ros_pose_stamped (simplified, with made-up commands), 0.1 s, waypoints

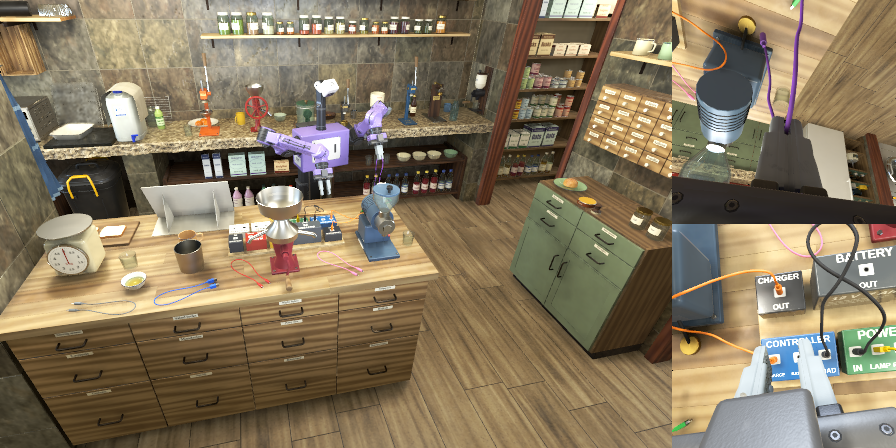R 623 -243 219, 52 -10 -85, -19 -98 0, 27. L 623 81 358, 50 -4 -86, 9 100 0, 3. Base. Camera 2213 -1005 1128, -75 39 -53, 45 89 1
right_pose: {position: {x: 0.6227, y: -0.2430, z: 0.2189}, orientation: {x: 0.957, y: -0.090, z: 0.273, w: 0.026}}
right_gripper: {position: 0.0272}
left_pose: {position: {x: 0.6225, y: 0.0810, z: 0.3584}, orientation: {x: 0.042, y: 0.964, z: -0.010, w: 0.262}}
left_gripper: {position: 0.0033}
base: {forward: 0.0000, left: 0.0000, turn_left: 0.000}

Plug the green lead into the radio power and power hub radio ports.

left_pose: {position: {x: 0.6231, y: 0.0815, z: 0.3582}, orientation: {x: 0.042, y: 0.964, z: -0.009, w: 0.262}}
left_gripper: {position: 0.0000}
base: {forward: 0.0000, left: 0.0000, turn_left: 0.001}
